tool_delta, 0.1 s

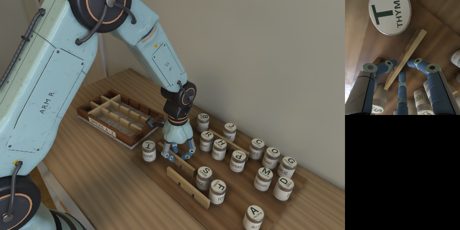R 23 635 594, 1 100 1, 73 -1 69, 27, tips 0 -22 146, 18 10 147, -19 11 147. Base. Camera 678, 1 62 79, 100 -1 0

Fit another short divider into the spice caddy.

R500500500500500500490t500504501i495497500m505497500
